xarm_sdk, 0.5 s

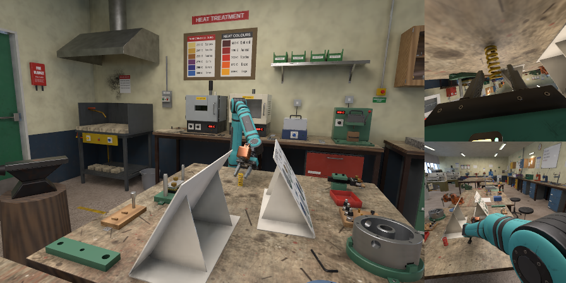R 663 371 56, 82 3 -57, -3 100 0, 51. Base. Camera 1774 945 445, -81 -56 -17, -57 82 2
arm.set_servo_cartesian([662.7, 370.5, 56.2, -179.9, 54.9, -178.1])
arm.set_gripper_position(393)
base.move(0.0, 0.0, 0.0)

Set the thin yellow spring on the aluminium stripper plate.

arm.set_servo_cartesian([666.9, 370.4, 47.4, -179.9, 55.0, -178.1])
base.move(0.0, 0.1, 0.0)
